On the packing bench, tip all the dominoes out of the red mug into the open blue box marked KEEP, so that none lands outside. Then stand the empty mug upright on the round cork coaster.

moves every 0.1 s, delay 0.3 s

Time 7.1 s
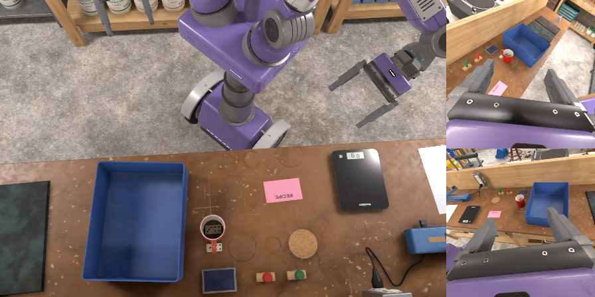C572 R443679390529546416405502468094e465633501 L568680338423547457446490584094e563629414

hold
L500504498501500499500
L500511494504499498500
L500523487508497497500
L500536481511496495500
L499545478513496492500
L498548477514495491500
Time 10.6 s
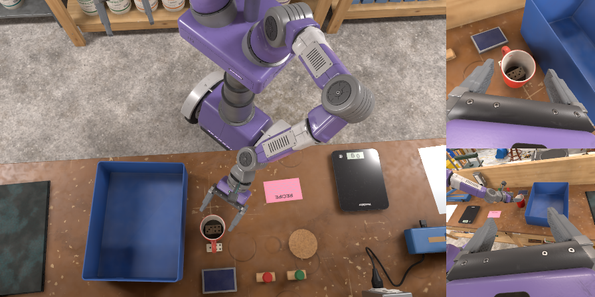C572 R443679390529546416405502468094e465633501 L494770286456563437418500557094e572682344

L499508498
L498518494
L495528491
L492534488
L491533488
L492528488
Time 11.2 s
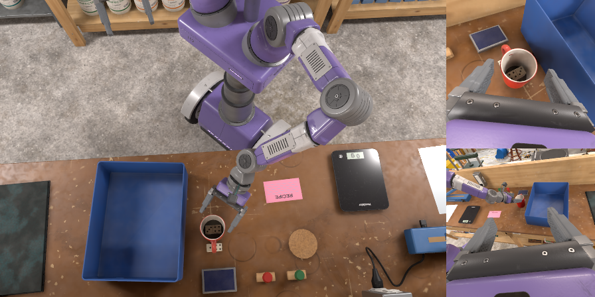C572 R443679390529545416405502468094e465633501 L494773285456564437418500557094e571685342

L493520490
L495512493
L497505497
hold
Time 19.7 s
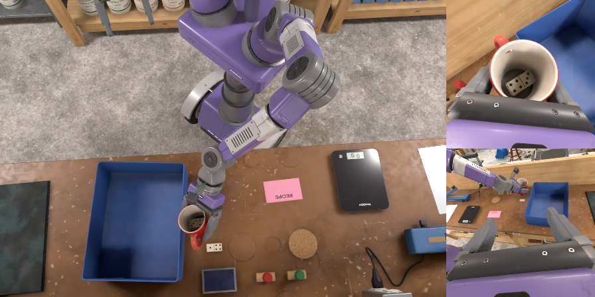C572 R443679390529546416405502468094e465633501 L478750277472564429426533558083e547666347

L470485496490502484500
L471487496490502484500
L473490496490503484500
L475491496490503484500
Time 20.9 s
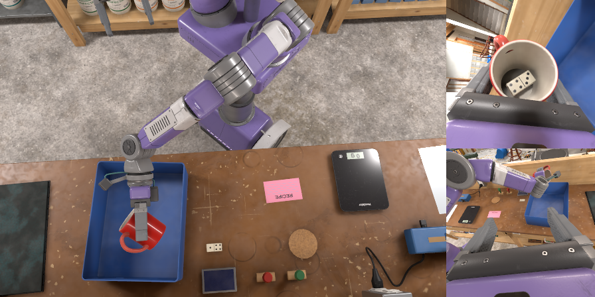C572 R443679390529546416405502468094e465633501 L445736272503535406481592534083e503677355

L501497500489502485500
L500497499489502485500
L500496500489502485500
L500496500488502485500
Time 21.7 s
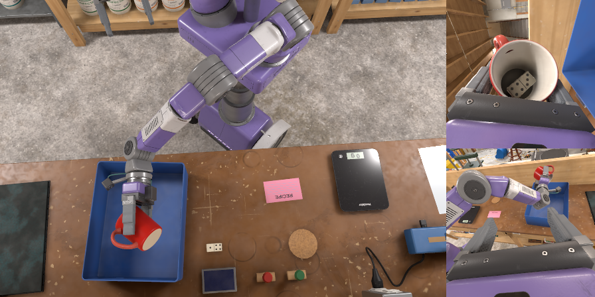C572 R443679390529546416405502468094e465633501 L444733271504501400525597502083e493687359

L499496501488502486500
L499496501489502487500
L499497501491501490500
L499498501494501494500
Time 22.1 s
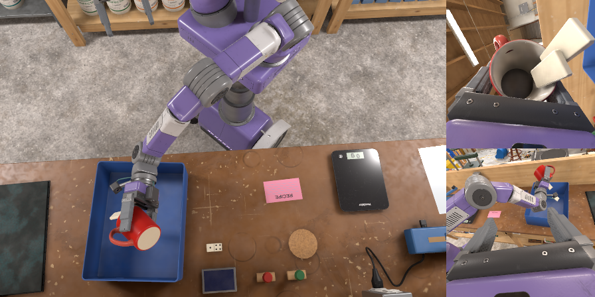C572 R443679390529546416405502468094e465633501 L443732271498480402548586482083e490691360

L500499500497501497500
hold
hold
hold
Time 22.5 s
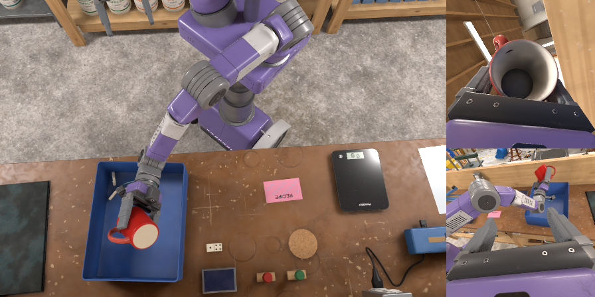C572 R443679390529546416405502468094e465633501 L443731272492470405558576471083e488695361

hold
hold
hold
L504500500502499502500
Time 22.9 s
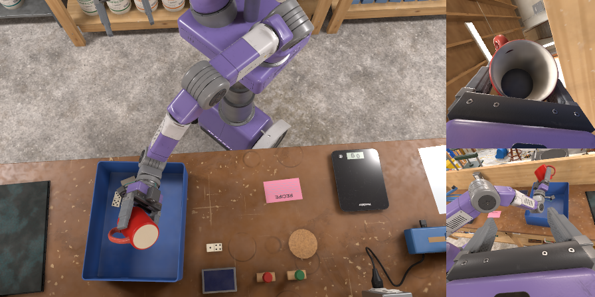C572 R443679390529546416405502468094e465633501 L443731271492470405558576471083e488696361

L509502500504498505500
L516504499507497509500
L523506498510496512500
L528506497511495513500
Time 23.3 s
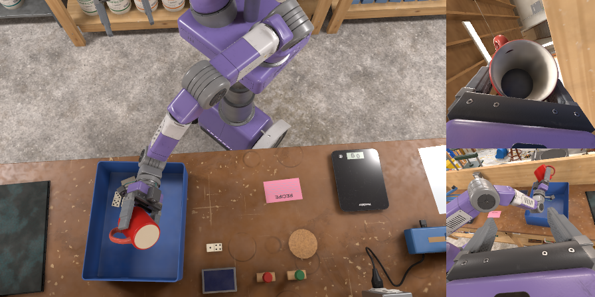C572 R443679390529546416405502468094e465633501 L443731271493471405558577472083e489695361

L531508498511495514500
L534509498510495515500
L536508498510495515500
L538509497510495514500
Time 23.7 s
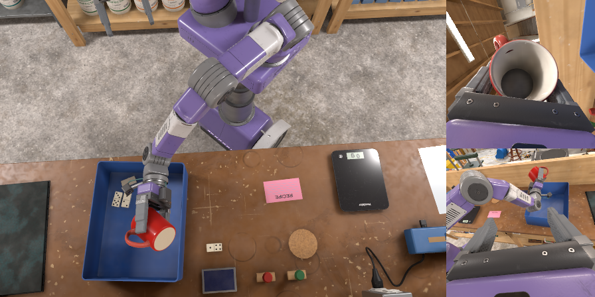C572 R443679390529546416405502468094e465633501 L455734271504486401543590489083e493688358

L539509498510495514500
L541510498510495515500
L543509498509495516500
L544510497509495515500
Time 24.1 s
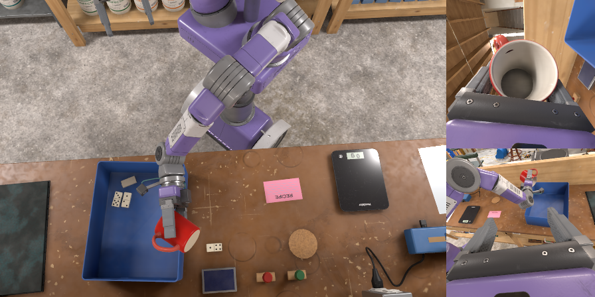C572 R443679390529546416405502468094e465633501 L471738270512504401521597507083e503679354

L544511498509496515500
L545511498508495516500
L546511498508495516500
L545511498508495516500
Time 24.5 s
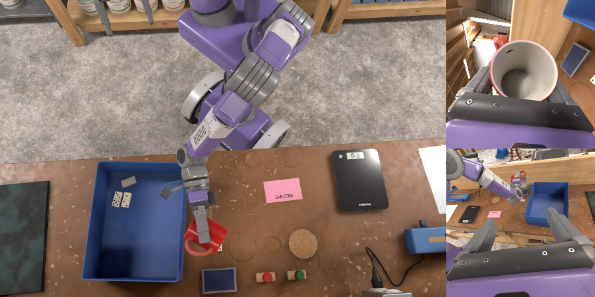C572 R443679390529546416405502468094e465633501 L490743269516522404497597522083e516671351

L545512498507495516500
L545513498507495516500
L545513499507496516500
L544513499506496516500
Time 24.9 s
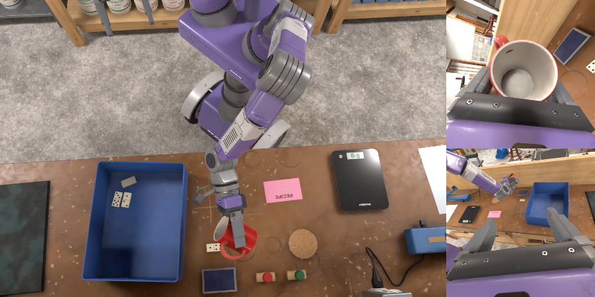C572 R443679390529546416405502468094e465633501 L510749268516538409470590532083e532665349

L543514498506495516500
L542515498506495517500
L540515498506495517500
L538516499505495517500
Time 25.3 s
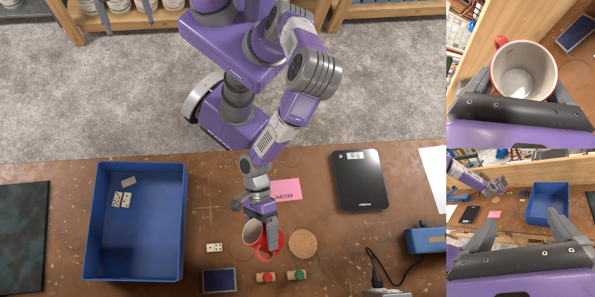C572 R443679390529546416405502468094e465633501 L530755267511551414447576538083e547662349

L536517499505496517500
L533519499505496517500
L530520499504495517500
L526521499503495517500
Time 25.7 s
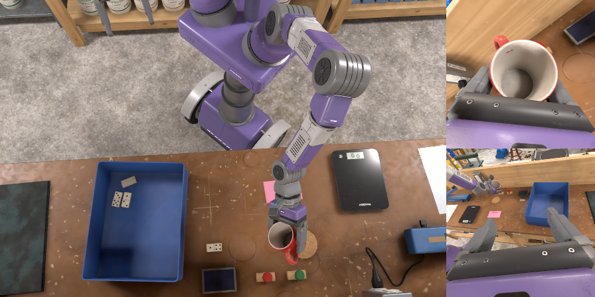C572 R443679390529546416405502468094e465633501 L547763266502560420426555539083e562664350

L522522500504495517500
L517523500504495518500
L511523500503496518500
L506522500502496516500
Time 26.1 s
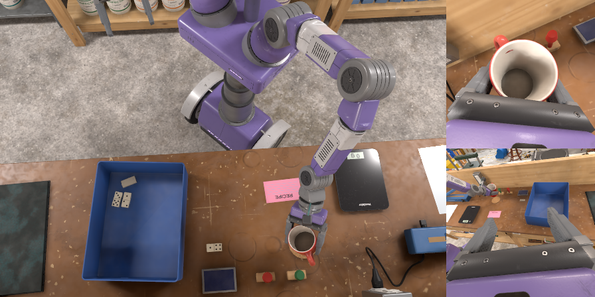C572 R443679390529546416405502468094e465633501 L560772266491564424412531537083e579672351

L503520500501496514500
L500517500500497509500
L500515501500499503500
L499511500
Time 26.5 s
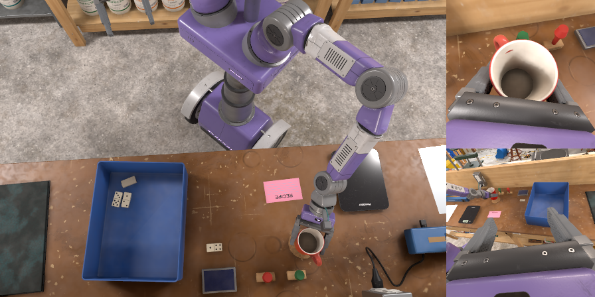C572 R443679390529546416405502468094e465633501 L565783266479564426405505531083e595687355

L500508500
L500504500
hold
hold
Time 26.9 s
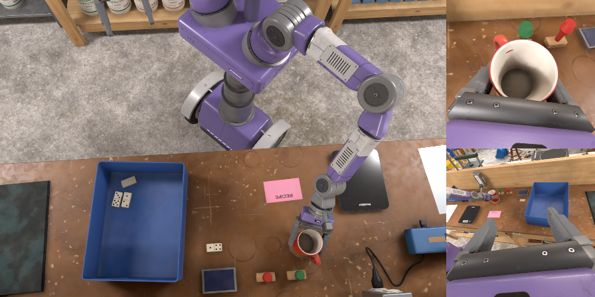C572 R443679390529546416405502468094e465633501 L565788266477563426404500530083e599697356

hold
L500501501500500500511
hold
hold
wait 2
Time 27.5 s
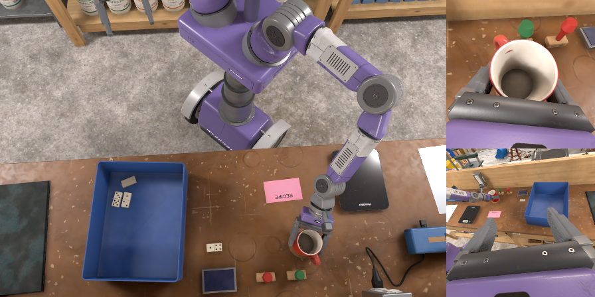C572 R443679390529546416405502468094e465633501 L565789265477563426404500530083e599698356

hold
L500497503
L502492508
L505483516
L508475524
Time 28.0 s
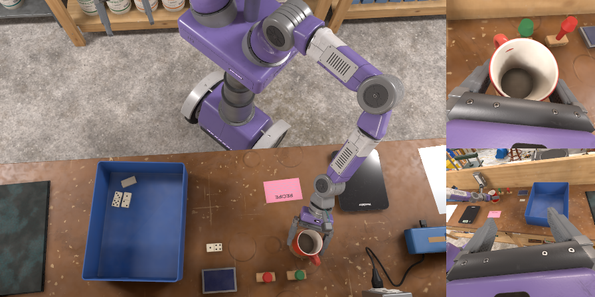C572 R443679390529546416405502468094e465633501 L565790266477563426404500530094e599698356

L509468528
L508465528
L508464526e503461525
L508463524
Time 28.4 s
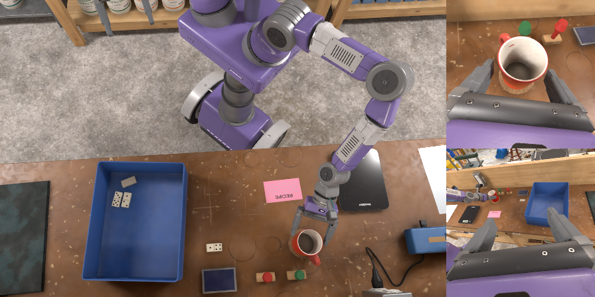C572 R443679390529546416405502468094e465633501 L567781274477563426404500529094e603690361

L506466520
L504474515
L503484508
L501493502
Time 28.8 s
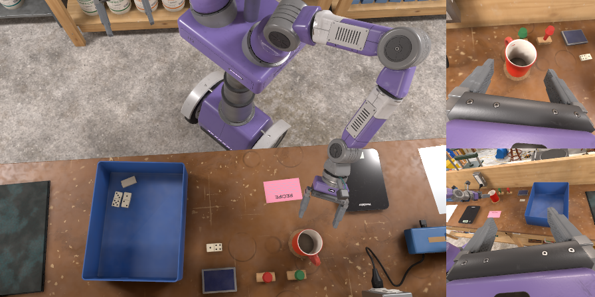C572 R443679390529546416405502468094e465633501 L571766284477563426404500529094e604672372

L500499500
hold
hold
hold
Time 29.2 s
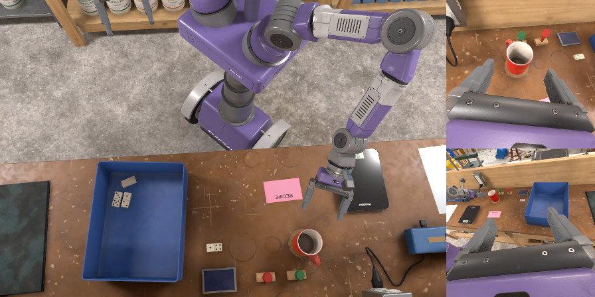C572 R443679390529546416405502468094e465633501 L572758289477563426404500530094e604665378

hold
hold
hold
hold
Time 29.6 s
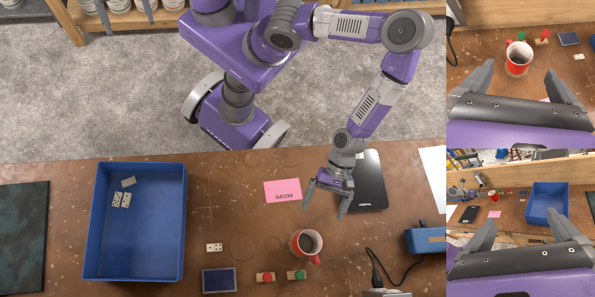C572 R443679390529546416405502468094e465633501 L572759289477563426404500530094e604666379

hold
hold
hold
hold
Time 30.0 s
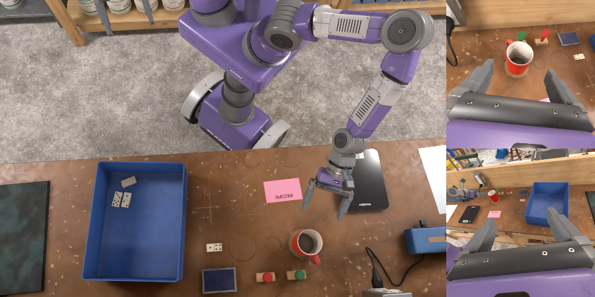C572 R443679390529546416405502468094e465633501 L572759289477563426404500530094e604666379

done
